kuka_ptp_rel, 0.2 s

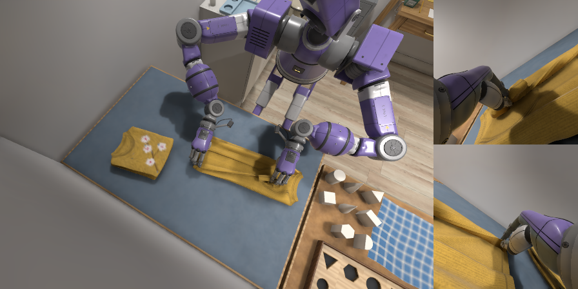R joints -50 128 54 110 -13 -48 116, 646 -179 27, 58 9 -81, 80 12 59, 0, tips 17 45 122, 20 58 126, 3 52 124, -13 49 122. L joints 98 44 -86 127 -2 -87 90, 563 112 31, 50 5 -86, -86 -8 -50, 0, tips 15 -38 125, 22 -51 126, 4 -49 125, -13 -47 122. Torso joints 285. Base. Camera 844 -18 785, -37 -17 -92, -49 87 3

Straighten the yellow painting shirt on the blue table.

R: PTP_REL {A1 0.16, A2 -0.01, A3 -0.05, A4 -0.02, A5 0.38, A6 0.25, A7 -0.14}
R: SET_thumb({thumb_x 0.2, thumb_y -1.6, thumb_z 1.8})
R: SET_index({index_x 0.0, index_y 1.6, index_z 1.1})
R: SET_middle({middle_x -0.5, middle_y 0.9, middle_z 0.3})
R: SET_ring({ring_x 0.0, ring_y 1.5, ring_z 0.0})
L: PTP_REL {A1 0.08, A2 -0.19, A3 0.12, A4 -0.09, A5 0.40, A6 -0.36, A7 -0.10}
L: SET_thumb({thumb_x -0.3, thumb_y 1.8, thumb_z 2.2})
L: SET_index({index_x 0.7, index_y -1.2, index_z 0.6})
L: SET_middle({middle_x 0.5, middle_y -1.8, middle_z 0.2})
L: SET_ring({ring_x 0.0, ring_y -1.5, ring_z 0.5})
